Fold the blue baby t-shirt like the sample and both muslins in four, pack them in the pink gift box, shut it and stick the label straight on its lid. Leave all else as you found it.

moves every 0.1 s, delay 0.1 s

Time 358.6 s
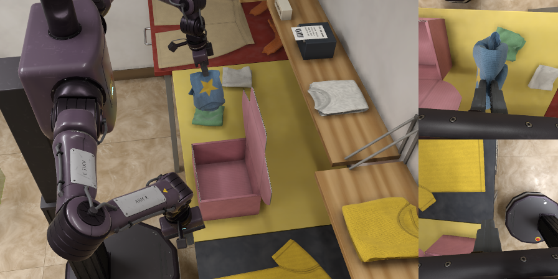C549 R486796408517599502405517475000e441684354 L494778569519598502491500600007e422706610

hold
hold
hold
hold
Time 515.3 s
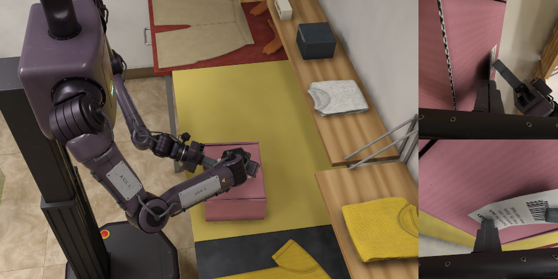C549 R530821493523584549410499543000e459754407 L509818492594528479529404501000e408762561

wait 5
R499502500
L499499500500500500514
L499499500500500500509
L497498500
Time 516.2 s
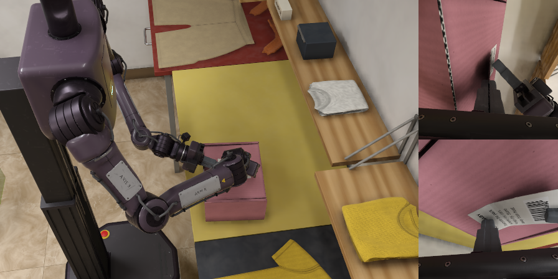C549 R530821493523584549410499543000e459754407 L509818492594528479529404501000e408762561

L495498500
L490499501
L486499503
L483499504
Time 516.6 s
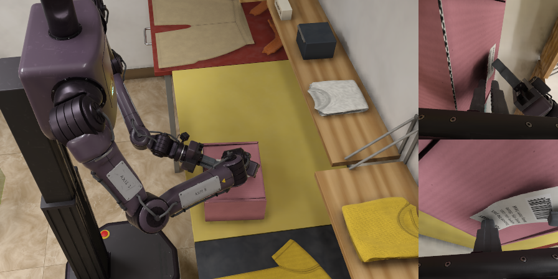C549 R530821493522584550410498543000e459754407 L508818493594528479529404501009e407762562

L482500504
L483498503500500500504
L485496503
L486494503500500500507
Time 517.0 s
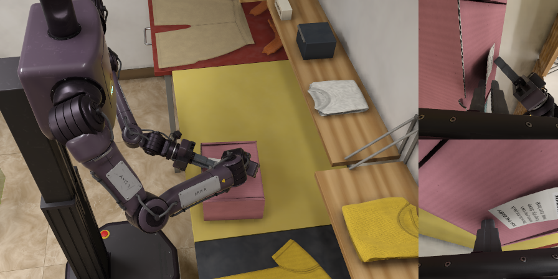C549 R530821493522584549410499543000e459754407 L501817494594528479529404501009e403761564

L485493503
L484492503500500500506
L485491504
L485491506500500500504
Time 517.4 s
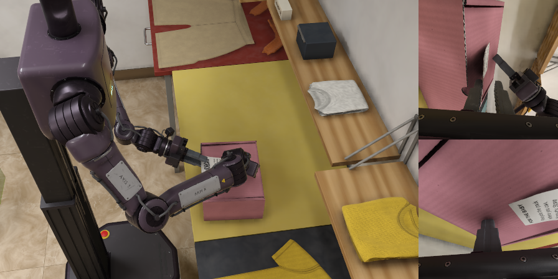C549 R530821493522584549410499543000e459754407 L494814495593529479530404501020e400759568

L485491508500502501500
L486491510499503502504
L485492513499504502500
L484492515500504502504
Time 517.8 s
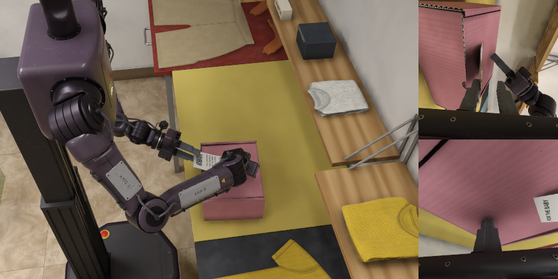C549 R530821493522584549410499543000e459754407 L488810499592531476532405501028e396756574

L485491517500504502500
L486491519500504502504
L485491522500503502500
L485491523500503502504
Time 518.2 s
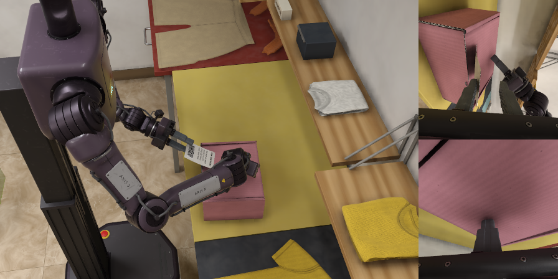C549 R530821493522584549410499543000e459754407 L481807507589534471535406499036e394747585

L485491525500504502500
L489492520500503502500
L495496509
hold
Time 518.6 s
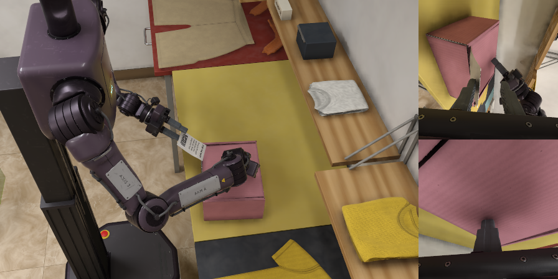C549 R530821493523584549410499543000e459754407 L476803516587537467538408497040e392736596

hold
hold
L499500500
hold
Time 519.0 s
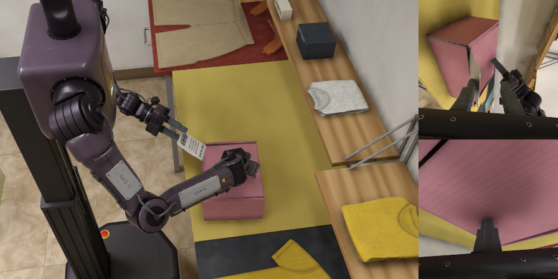C549 R530821493522584549410499543000e459754407 L476803516587537467538408497040e392736596

hold
L500500500
hold
hold
L500500499
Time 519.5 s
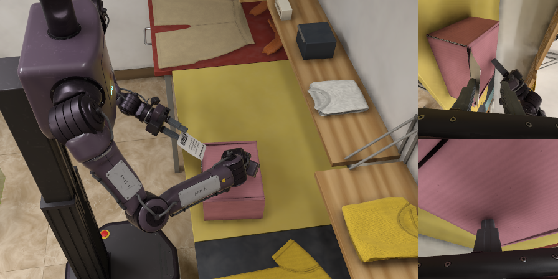C549 R530821493523584549410499543000e459754407 L476803517587537467538408497040e392736596

L501501499500500500493
L501503499
L501505499500500499486
L501506498
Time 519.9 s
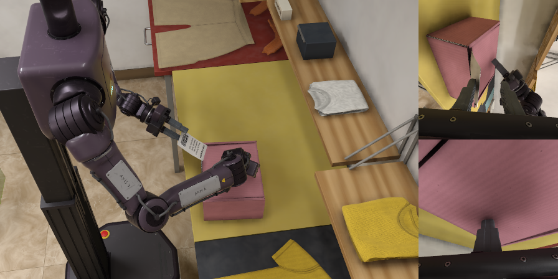C549 R530821493523584549410499543000e459754407 L477804516587537467538408497040e392736596

L501506498500500500479
L501506498
L501506498500500500493e505504498
L501506498
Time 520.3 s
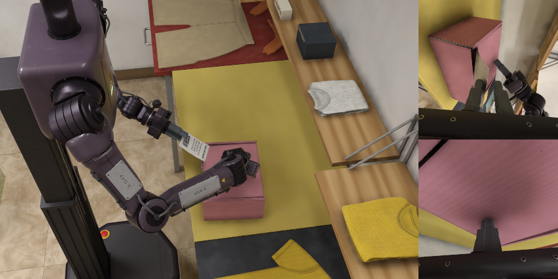C549 R530821493523584549410499543000e459754407 L477807516587536467538407497019e393738594

L501507499500500500488
L500507499
L499506499
L499504499
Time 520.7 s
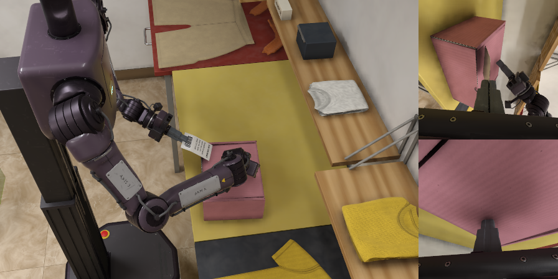C549 R530821493523584549410499543000e459754407 L478810516587536467537407497000e394740593

hold
hold
hold
hold
R499494497 L501495498500498497500
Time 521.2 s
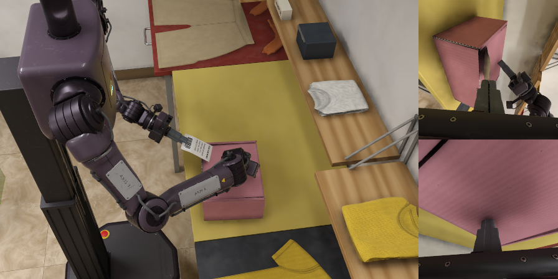C549 R530821493523584549410499543000e459754407 L478811515587536467537407497000e394741593

R499486494 L504490495501496493500
R499482492 L506490492501495491500
R498483491 L507491490500495491500
R498485493 L508493489500495492500
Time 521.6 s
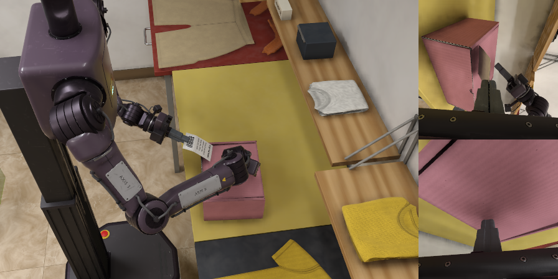C549 R530817491523584549410499543000e459754405 L480808514591529471530405498000e393744589

R499487494 L510496489501495492500
R500490496 L514499487501495492500
R499494498 L518500485500495492500
R499497499 L521501482500496492500
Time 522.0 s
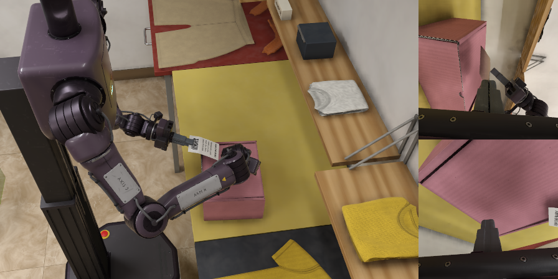C549 R530811489523584549410499543000e459753402 L485807509596518478518402499000e393752579

L523502480501496492500
L522503481501495492500
L521503483500496493500
L518503486500498496500
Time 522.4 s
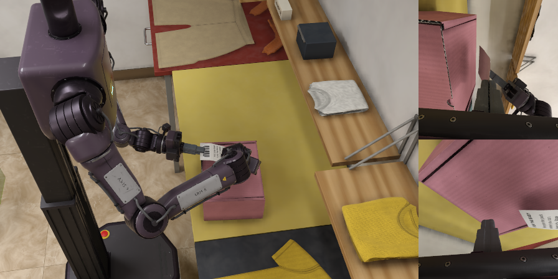C549 R530811488522584549410499543000e459753402 L495808501599505485505400500000e398761564

L516503489500499498500
L514504491
L513505492
L512505494500499499500
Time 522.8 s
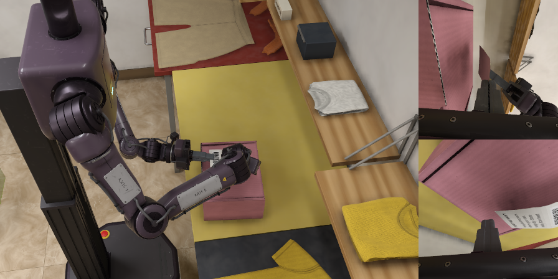C549 R530811488522584549410499543000e459753402 L503810495599501487501400500000e402764555

R499499500 L510504495
L505503497
hold
hold
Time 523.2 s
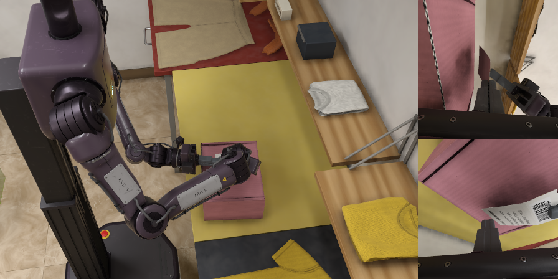C549 R530811488522584549410499543000e459753402 L508812493599500488500400500000e405765549

hold
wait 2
R499499501 L499499501
hold
hold
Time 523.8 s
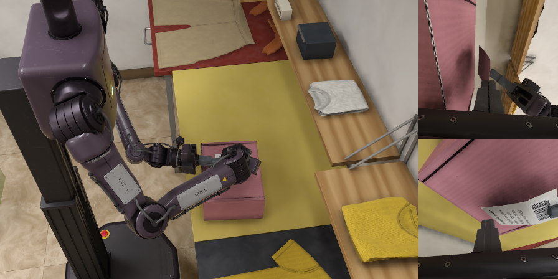C549 R530811488522584549410499543000e459753402 L508812493599500488500400500000e405765550

hold
R498501504 L499503499
R497503507 L499506498
R497504508 L499507498
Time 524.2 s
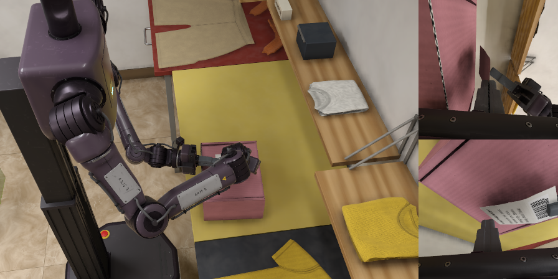C549 R530811490522584549410499543000e459753403 L507813493599500488500400500000e405765549

R497504507 L499506499499500501500
R498504506 L498505500499500505500
R498504506 L497505500499500510500
R498504506 L496505500499500512500
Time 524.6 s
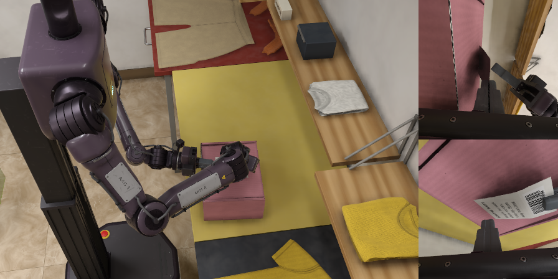C549 R529813492522584549410499543000e459754404 L507815492599505488505400501000e405765548

R497504505 L496505500500501513500
R497505504 L497505500500501513500e502497515
R498506503 L499505500499500512500
R499505501 L500505500499500511500
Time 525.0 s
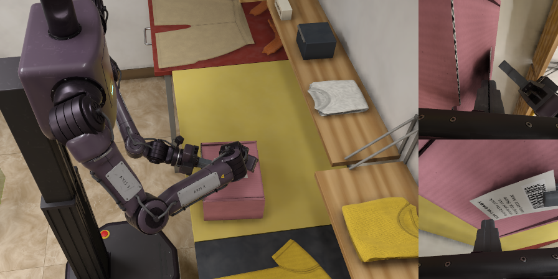C549 R528816494522584549410499543000e459754406 L506818492596524488525403501000e404764555

R499505500 L500504501499500510500
R499506500 L499501500500500506500
R499507501
R499507500
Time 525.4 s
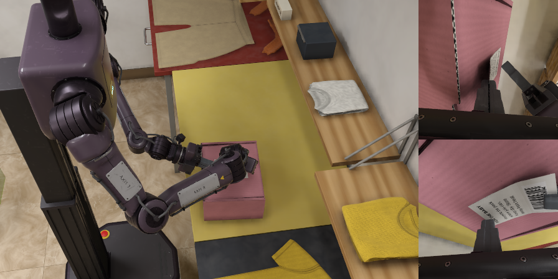C549 R529818495522584549410499543000e459755407 L507819492593535488536407502000e404763557

R498506500
R498504500
R499503500
R499503500
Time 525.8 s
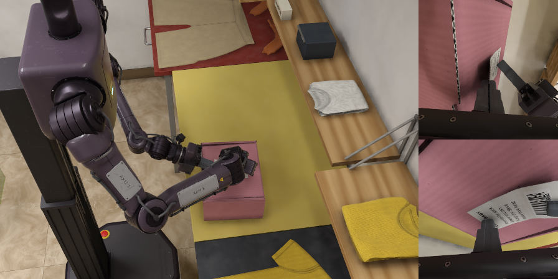C549 R528821495522584549410499543000e458755407 L507819492593535488536407502000e404763557

R499503500
hold
hold
hold
hold
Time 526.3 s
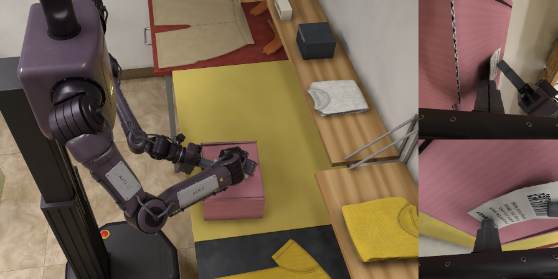C549 R528821495523584550410499543000e458755407 L507819492593535488536407502000e404763557

hold
R499501500
R498498500
R494496500
R489496499
R484497499
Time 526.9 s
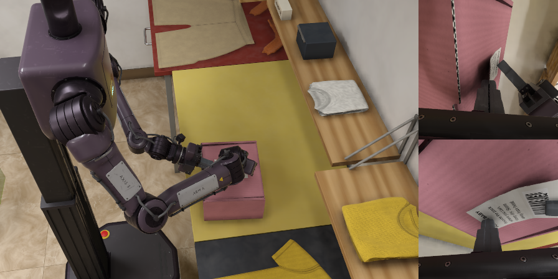C549 R528820495522584549410499543000e458755406 L507819492593535488536407502000e404763557

R481498498
R482500498
R484503499
R491504500
